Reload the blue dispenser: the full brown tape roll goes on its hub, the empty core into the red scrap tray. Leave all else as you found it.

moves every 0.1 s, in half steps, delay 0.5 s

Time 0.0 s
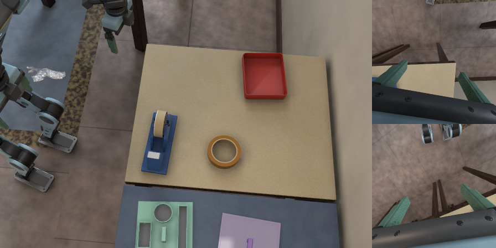C565 R389734372500600500536500593110e359693302 L452751444500600500536500593110e431709519

hold
B503501495
B510504481
B518508464
B526511449
B531512440
B533513437
B531512441
B526510450
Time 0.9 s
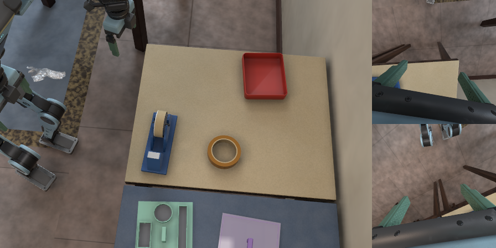C565 R389733369500600500539500592110e358693301 L454751439500600500540500592110e435709516

B518507464
B508504481
hold
hold
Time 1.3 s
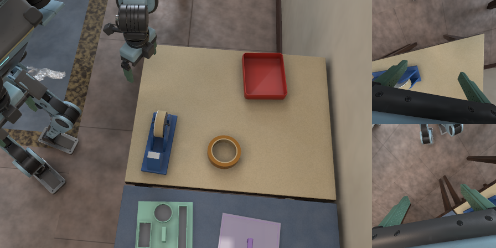C565 R392734357500600500555500583110e349693296 L469752414500600500556500583110e462709494

hold
hold
hold
hold
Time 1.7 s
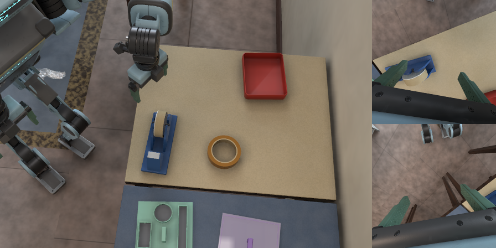C565 R393734350499600500563500578110e343693293 L475752399499600501564500577110e478709476

hold
L499502496497498495500
L499504489494494490500
L496506484492490483500
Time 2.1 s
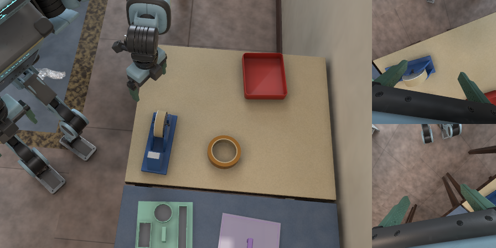C565 R392734350499600500563500578110e343693293 L474752400500600500563500577110e477709477

L495508480491486477500
L495510478490484475500
L496512476489484472489
L496512476489484472500
L496510474487484472500
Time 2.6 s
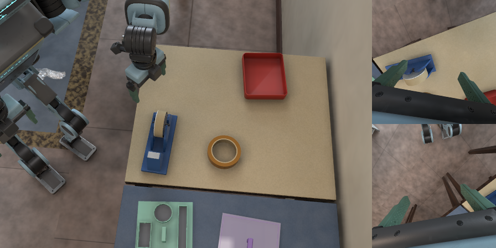C565 R392734351499600500563500578110e343693293 L474752399503600498562499579110e477709477

L496510474487484472500
L496510476488484474500e500488467
L496510476488482474500
L496510476487482472500
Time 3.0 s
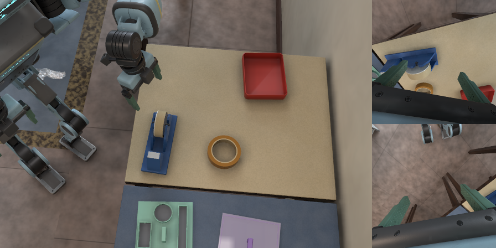C565 R392734351499600500563500578110e343693293 L473755394526596491550494586099e478708473

L494512476489484472500
L494510476488484474500
L493510478488484474500
L495508480488486474500e490486444
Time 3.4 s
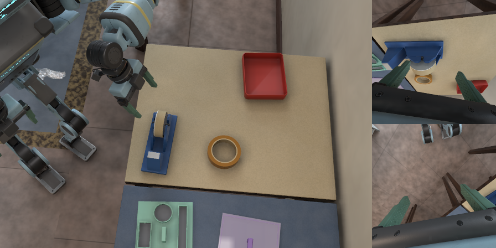C565 R392734351499600500563500578110e343693293 L472757388547588487537494593099e478706466

L498506485492490481500e485478453
L499502489495492488500e488484466
L500502494e494496482
L501502498499500498500e499500496
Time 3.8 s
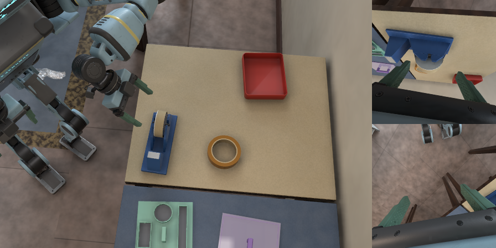C565 R392734351499600500563500578110e343693293 L471759384563576486526496597099e477706456

hold
hold
L515512500
L532524498
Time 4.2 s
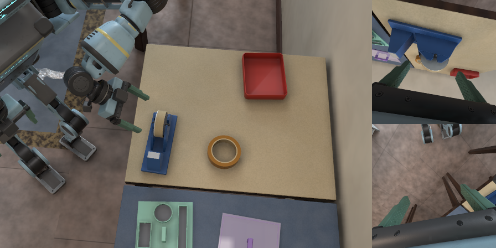C565 R392734351499600500563500578110e343693293 L470760380575565488517500599099e475703446

L549538496
L555546496500502500500
L549540496
L534528495
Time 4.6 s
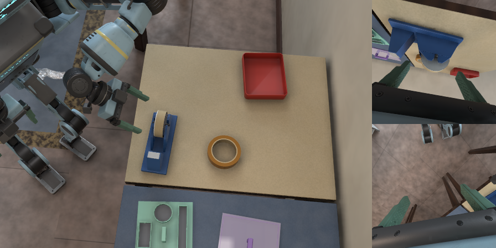C565 R392734351499600500563500578110e343693293 L470761380576564487517500599099e475703445

L518514496
hold
hold
L500500500500500500475
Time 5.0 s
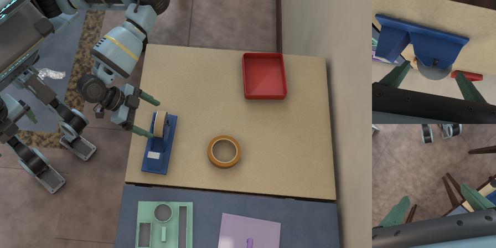C565 R392734351499600500563500578110e343693293 L481769379576564487517500599099e477709450

hold
hold
hold
hold
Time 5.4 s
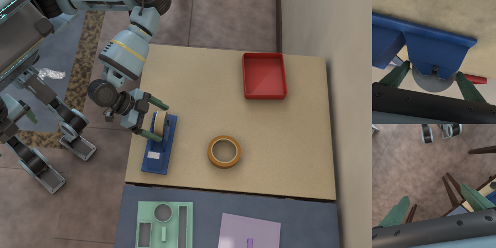C565 R392734351499600500563500578110e343693293 L484772378576564486517500598099e478710450

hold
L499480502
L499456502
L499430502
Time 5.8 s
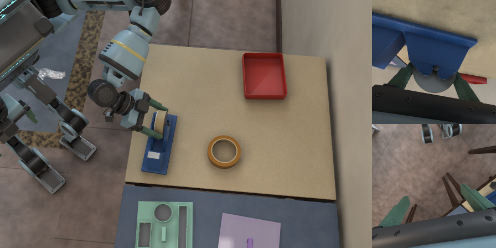C565 R392734350499600500563500578110e343693293 L484772378576564486517500598080e478710450

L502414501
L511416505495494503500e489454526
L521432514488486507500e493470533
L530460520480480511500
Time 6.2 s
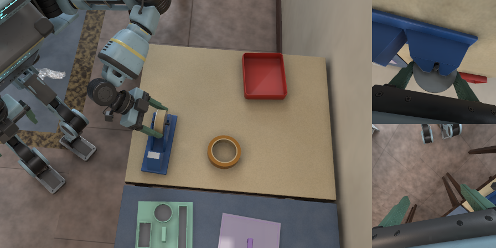C565 R392734350499600500563500578110e343693293 L484769378576564487517500599079e478709450

L537488524478476513500
L541504525476474512500
L541506523476474512500
L539508525476474512500
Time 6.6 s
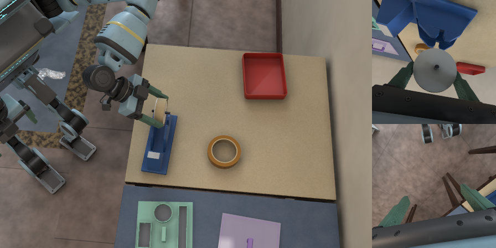C565 R392734350499600500563500578110e343693293 L486752379575565487514503599079e476701455

L539510527476474514500
L539512527476474514500
L541512525476474512500
L541512525476474512500
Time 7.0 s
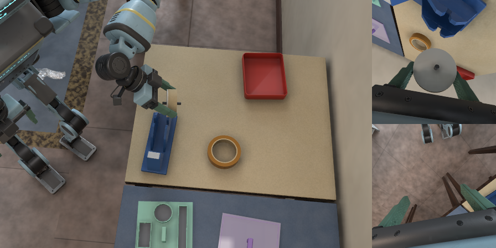C565 R392734351499600500563500578110e343693293 L494749384570570489494521598079e477702464

L539512525476474512500
L539512525476474512500
L539510525476474514500e496512532
L539512527476474514500e494508530
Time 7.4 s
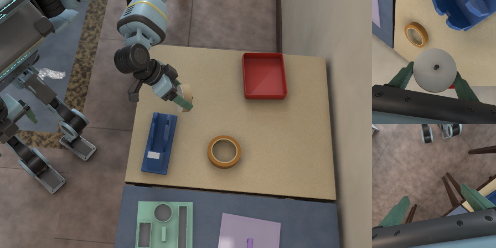C565 R392734351499600500563500578110e343693293 L504752390564576489469538587079e478708474

L539510525476474512500
L539510525476474512500
L541510525476474512500
L541512525476474512500
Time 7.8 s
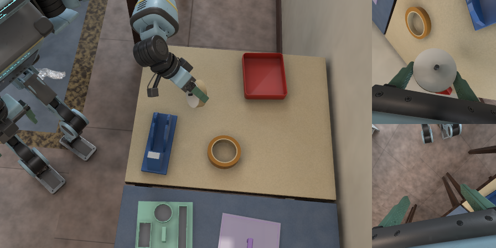C565 R392734351499600500563500578110e343693293 L512754395558580487451547573079e478711479

L539512525476474512500
L539510527474474512500
L539510527474474514500
L539510525476476514500
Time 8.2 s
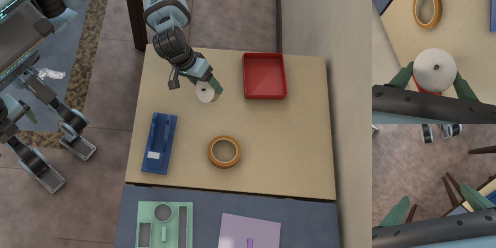C565 R392734351499600500563500578110e343693293 L521757400552583483433553552079e477714485

L539512525476476512500
L539510525476474512500
L541510525476474512500
L539510525476474512500
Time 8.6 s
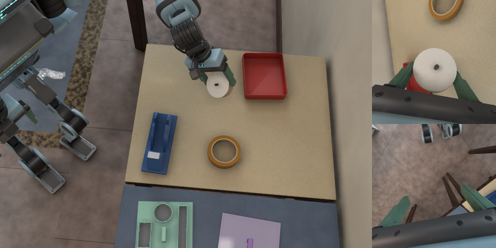C565 R392734351499600500563500578110e343693293 L530759406548585477419552526079e475718490

L539512525476474512500
L541512525476474512500
L541510525476474512500
L539510525476474514500
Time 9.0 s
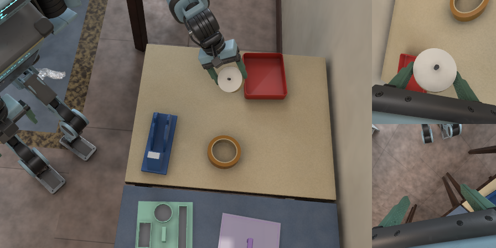C565 R392734351499600500563500578110e343693293 L540762412543585469410545497079e474721494

L539510525476474514500
L539510525476474512500e503502497
L539510525476474512500
L539508525477476510500
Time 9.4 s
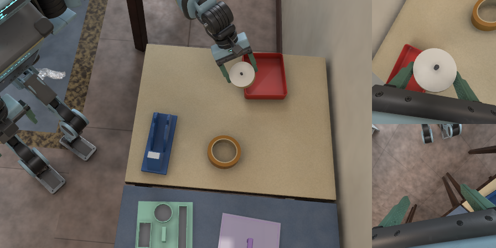C565 R392734351499600500563500578110e343693293 L548764416541583463409534475079e474723495

L535510524479478511500
L528508518483482510500
L520506511488486505500
L509502506495492503500
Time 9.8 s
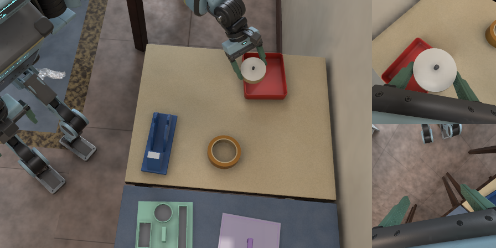C565 R392734351499600500563500578110e343693293 L557766422540580456414517452079e474725495

L501500502
hold
hold
L511518505
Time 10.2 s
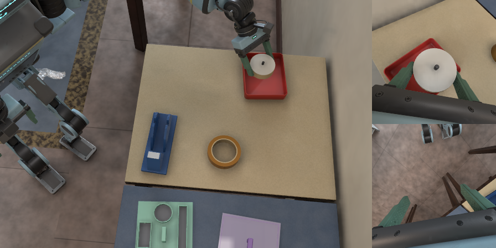C565 R392734351499600500563500578110e343693293 L565768426541577451423501437079e475727493

L520538509
L519558507
L511566505
L503558503
L501540502499500498512
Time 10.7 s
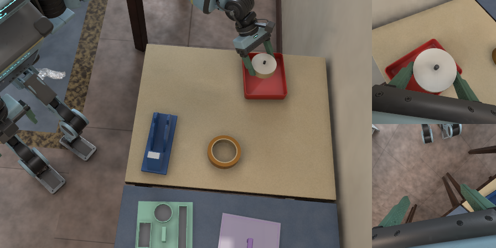C565 R392734351499600500563500578110e343693293 L565768426541577451423500436079e475727493

L500520500
L500508500500500500500
hold
L500498500
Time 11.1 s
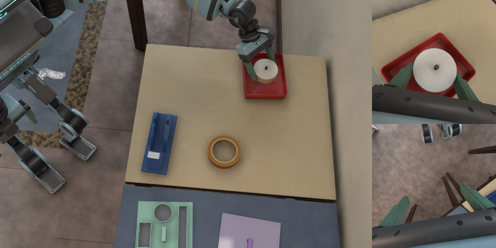C565 R392734351499600500563500578110e343693293 L568780428541577451423500436079e476732489

L501486496
L503474495
L504468493
L503470495
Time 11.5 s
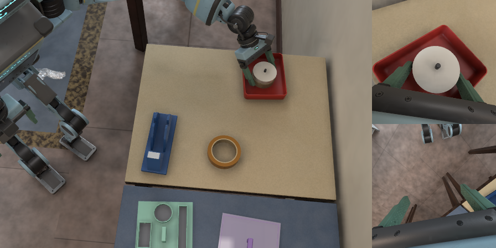C565 R392734351499600500563500578110e343693293 L569786428542576450423500436091e476734489

L503482497
hold
L500500500
L500500500499500502481
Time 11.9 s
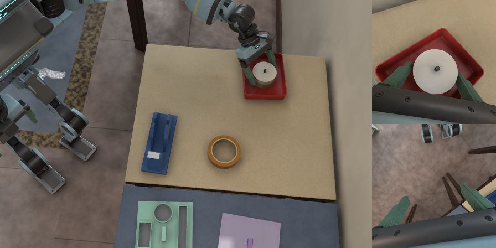C565 R392734351499600500563500578110e343693293 L569782427542576450423500436091e477732488

hold
hold
hold
hold
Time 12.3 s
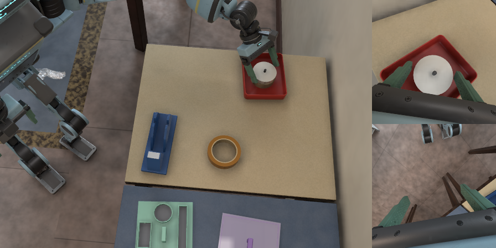C565 R392734351499600500563500578110e343693293 L570779426542576450423500436091e477732488

hold
L500480500
L497458495500502500500
L485446471500508500500
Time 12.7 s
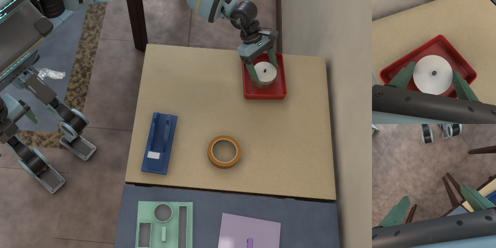C565 R392734351499600500563500578110e343693293 L569779426541577450423499436078e477732487

L471448443500514500500
L457466419500522500500
L450490406500526500500e508490475
L448504400500528500500
L450506400500528500500
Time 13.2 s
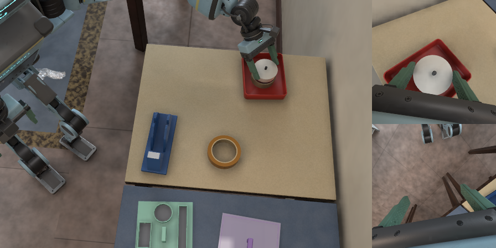C565 R392734351499600500563500578110e343693293 L569773425540577450422500437078e477730487

L448508400500526500500
L450506400500526500500
L451506404500526500500
L454506414500524500500
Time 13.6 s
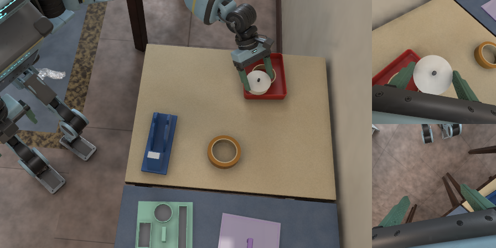C565 R392734351499600500563500578110e343693293 L559767407532577444413500451078e478727484

L462504430500520500500
L473502452500514500500
L488502476
hold
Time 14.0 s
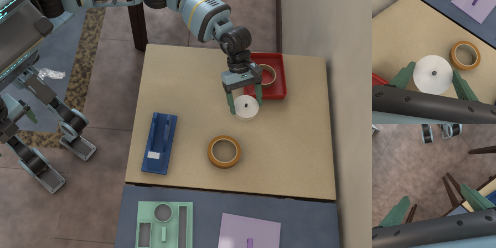C565 R392734351499600500563500578110e343693293 L546769383518577438404500472078e480728471

hold
hold
L500500500
hold
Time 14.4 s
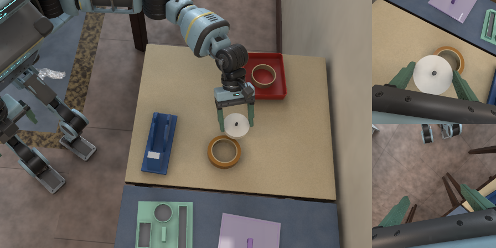C565 R392734350499600500563500578110e343693293 L539769372511577437401500483078e480729464

L494500490
L485500471
L474506450
L462514432e498496467
L466524441
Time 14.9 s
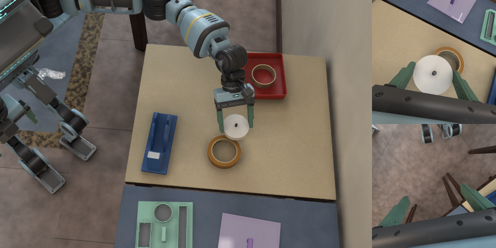C565 R392734351499600500563500578110e343693293 L539770372511577437401500483078e480729464

L482530466
L494536490
L498532499
L500522500
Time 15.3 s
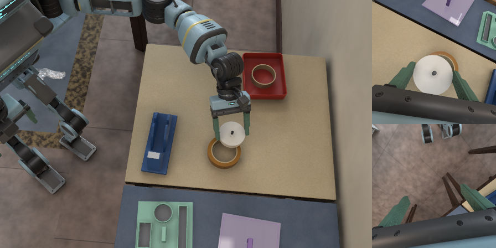C565 R392734351499600500563500578110e343693293 L535771364511577437401500483078e480729460

hold
hold
hold
hold
